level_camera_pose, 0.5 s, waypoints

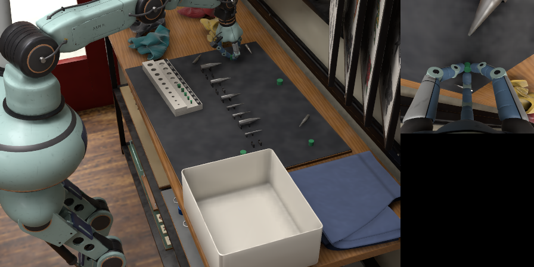R 81 1119 1873, 13 98 16, -37 -11 92, 11, tips 0 -14 146, 12 8 146, -11 6 145. Base. Camera 1151, -2 62 78, 100 3 0
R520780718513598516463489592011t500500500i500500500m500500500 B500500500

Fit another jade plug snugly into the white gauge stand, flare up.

R515772713515598515473489596000t500503499i497497498
